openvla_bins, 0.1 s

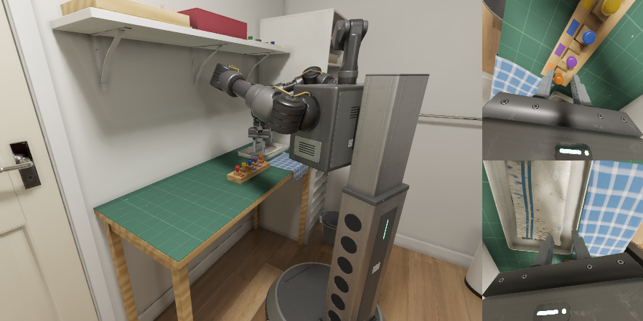R 163 -125 1440, 0 94 34, 95 10 -29, 35. L 96 -53 1244, 0 94 34, -95 -10 29, 35. Base. Camera 1263, 0 -94 -34

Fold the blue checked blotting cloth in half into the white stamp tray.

128 128 128 128 128 128 81 128 128 128 128 128 128 80 122 128 122
